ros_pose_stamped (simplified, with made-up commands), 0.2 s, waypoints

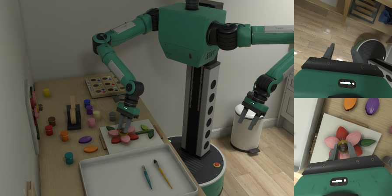R 649 51 63, 42 0 -91, 0 -100 0, 31. L 296 513 123, 39 -14 -91, -34 -94 0, 56. Base. Camera 1549 1015 936, -66 -59 -47, -67 74 1
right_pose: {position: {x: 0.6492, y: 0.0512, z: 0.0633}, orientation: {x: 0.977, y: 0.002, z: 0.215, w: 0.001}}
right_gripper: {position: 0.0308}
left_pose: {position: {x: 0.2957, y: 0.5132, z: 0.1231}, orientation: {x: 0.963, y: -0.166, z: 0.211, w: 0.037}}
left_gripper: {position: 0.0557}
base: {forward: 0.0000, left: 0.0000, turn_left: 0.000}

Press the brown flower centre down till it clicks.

right_pose: {position: {x: 0.6487, y: 0.0508, z: 0.0633}, orientation: {x: 0.976, y: 0.002, z: 0.216, w: 0.002}}
right_gripper: {position: 0.0005}
left_pose: {position: {x: 0.2955, y: 0.5132, z: 0.1230}, orientation: {x: 0.963, y: -0.166, z: 0.211, w: 0.036}}
base: {forward: 0.0001, left: 0.0001, turn_left: 0.000}
